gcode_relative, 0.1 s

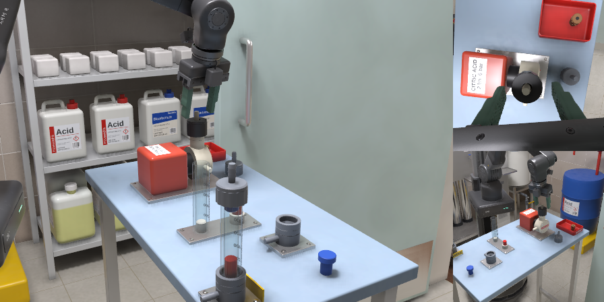R 579 129 182, -12 22 -97, 87 50 1, 62. Camera 419 -1001 470, 19 93 -32, 98 -19 1

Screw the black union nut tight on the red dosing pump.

G91 G1 X-0.5 Y0.4 Z-0.6 A-1.9 B-1.4 C7.7 S61.8
